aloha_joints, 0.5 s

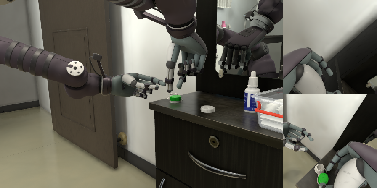R joints 62 39 76 89 -62 50 26, 680 -394 666, 1 21 -98, 100 -6 0, 17, tips 15 18 139, 15 65 140, 7 35 78, -9 32 69, -22 32 61. L joints -10 70 35 69 -18 -18 51, 767 -293 644, 10 -99 -12, -99 -10 0, 22, tips 15 -15 140, 15 -69 141, 6 -35 80, -9 -32 70, -22 -32 63. Torso joints 109. Camera 92 -680 789, 81 54 -21, 55 -84 -4
[-0.170, 1.222, 0.615, 1.208, -0.307, -0.321, 0.883, 0.20, 0.015, -0.015, 0.140, 0.015, -0.069, 0.141, 0.006, -0.035, 0.080, -0.009, -0.032, 0.070, -0.022, -0.032, 0.063, 1.090, 0.689, 1.332, 1.546, -1.084, 0.870, 0.461, 0.15, 0.015, 0.018, 0.139, 0.015, 0.065, 0.140, 0.007, 0.035, 0.078, -0.009, 0.032, 0.069, -0.022, 0.032, 0.061, 0.109]

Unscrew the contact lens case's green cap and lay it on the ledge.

[-0.170, 1.222, 0.615, 1.208, -0.307, -0.321, 0.883, 0.20, 0.015, -0.015, 0.140, 0.015, -0.070, 0.141, 0.006, -0.035, 0.080, -0.009, -0.032, 0.070, -0.022, -0.032, 0.063, 1.086, 0.695, 1.324, 1.545, -1.090, 0.864, 0.461, 0.19, 0.015, 0.016, 0.139, 0.015, 0.069, 0.140, 0.007, 0.035, 0.080, -0.009, 0.032, 0.070, -0.022, 0.032, 0.062, 0.109]
